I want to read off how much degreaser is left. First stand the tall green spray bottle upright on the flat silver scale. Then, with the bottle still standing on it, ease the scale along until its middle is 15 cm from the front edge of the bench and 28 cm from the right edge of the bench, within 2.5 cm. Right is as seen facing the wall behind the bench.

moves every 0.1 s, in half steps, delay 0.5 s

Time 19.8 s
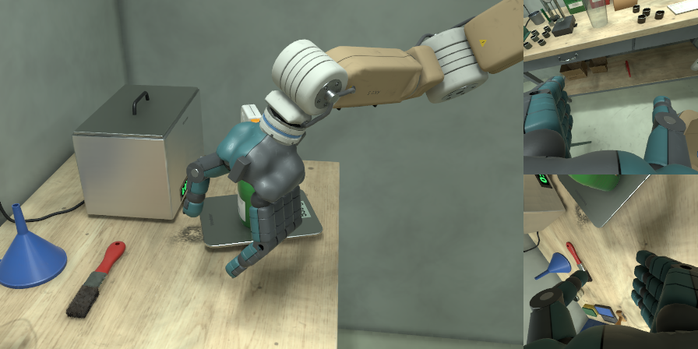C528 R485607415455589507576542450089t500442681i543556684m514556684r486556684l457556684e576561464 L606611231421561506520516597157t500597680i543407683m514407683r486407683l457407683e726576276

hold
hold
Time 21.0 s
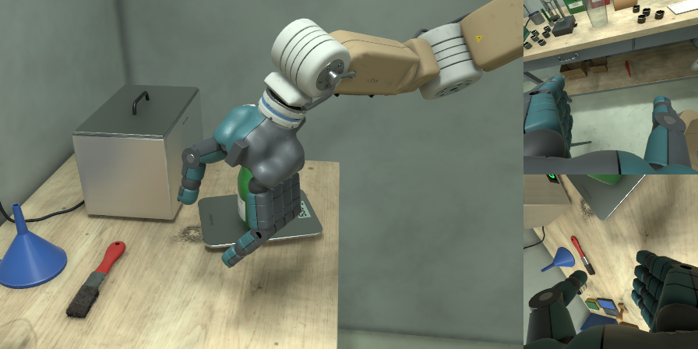C528 R485602413455589506576542450089t500441681i543556684m514556684r486556684l457556684e575561463 L606611231421561506520516597157t500597680i543407683m514407683r486407683l457407683e726576276

done
